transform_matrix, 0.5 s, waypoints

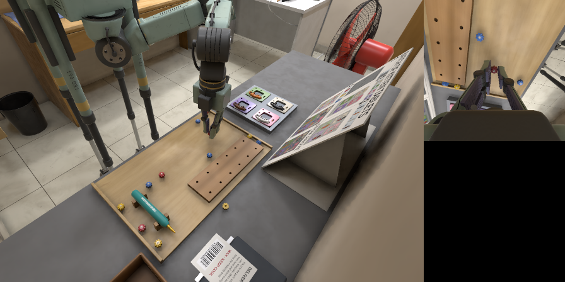R 653 47 59, 0 0 -100, -94 -33 0, 14. Base. Camera 996 -302 520, -48 50 -72, 70 72 3
matrix: 0.328 -0.945 0.001 0.653 -0.945 -0.328 0.001 0.047 0.000 -0.002 -1.000 0.059; gripper: 0.014
base: 0.000 0.000 0.000

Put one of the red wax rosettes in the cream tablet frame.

matrix: 0.631 -0.775 0.016 0.664 -0.775 -0.631 0.024 0.246 -0.009 -0.028 -1.000 0.077; gripper: 0.010
